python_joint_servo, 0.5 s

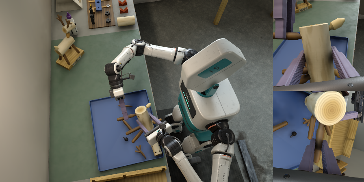R joints 93 29 -64 83 -62 81 -121, 485 14 224, -7 72 -69, 3 69 72, 16. L joints 94 64 -75 133 -76 44 2, 392 37 192, 29 -80 -52, -94 -35 1, 62. Torso joints 370. Base. Camera 510 427 1324, -9 -44 -89, -97 23 -1
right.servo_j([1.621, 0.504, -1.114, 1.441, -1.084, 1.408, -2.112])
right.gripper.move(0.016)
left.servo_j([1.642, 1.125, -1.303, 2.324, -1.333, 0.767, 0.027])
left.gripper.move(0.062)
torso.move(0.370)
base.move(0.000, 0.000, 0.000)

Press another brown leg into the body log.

right.servo_j([1.616, 0.517, -1.106, 1.487, -1.070, 1.410, -2.085])
right.gripper.move(0.000)
left.servo_j([1.645, 1.120, -1.306, 2.311, -1.349, 0.772, 0.053])
left.gripper.move(0.052)
